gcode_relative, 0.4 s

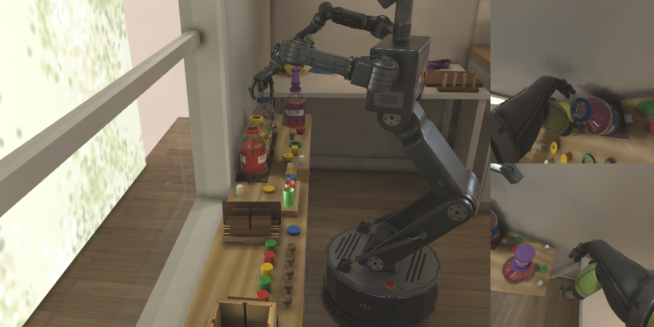R 525 -299 332, -1 1 -100, 100 9 -1, 62, tips 15 8 124, 24 85 125, 6 85 125, -10 40 66, -22 39 60. L 584 31 211, -2 4 -100, -70 -71 -2, 66, tips 15 -5 125, 24 -87 126, 6 -86 125, -10 -41 60, -22 -40 55. Base. Camera -291 1777 825, 44 -79 -44, -88 -47 -4

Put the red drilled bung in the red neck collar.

T1 G91 G1 X-0.4 Y-0.3 Z0.1 A0.0 B0.0 C0.0 S62.3
T2 G91 G1 X-47.5 Y-44.0 Z26.7 A-0.4 B0.0 C-6.0 S65.1
T2 M100 (thumb) -0.4 -1.4 0.0
T2 M100 (ring) 0.1 2.4 4.0
T2 M100 (little) -0.5 -0.8 3.5
